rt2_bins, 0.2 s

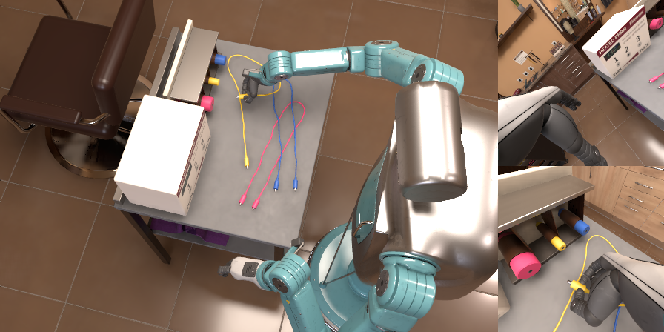R 537 -317 50, 28 56 -78, 36 -81 -46, 1, tips 17 36 105, 19 58 108, 6 46 63. L 377 242 229, -2 0 -100, -100 0 2, 96, tips 15 12 123, 21 -106 124, 4 -106 125. Base. Camera 256 496 1655, 12 -35 -93, -97 -24 -4

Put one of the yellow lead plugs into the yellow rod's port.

0 139 113 130 130 141 88 255 129 130 126 129 126 126 128 128 128 128 128 128 128 128 128 0 128 128 128 128 128 128 128 128 128 128 128 128
